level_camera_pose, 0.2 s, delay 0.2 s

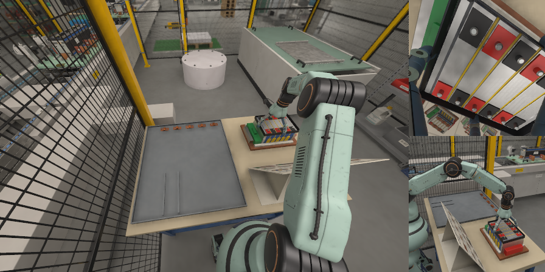R 398 596 580, -6 100 -2, 99 6 15, 142, tips 0 -70 148, 84 42 138, -83 42 138. Base. Camera 705, 0 77 63, 100 0 0
R599649395494600498599506515142t500500500i500500500m500500500 B500500500

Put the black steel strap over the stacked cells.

R599653395494600498599506515141t500517502i453487511m546485510
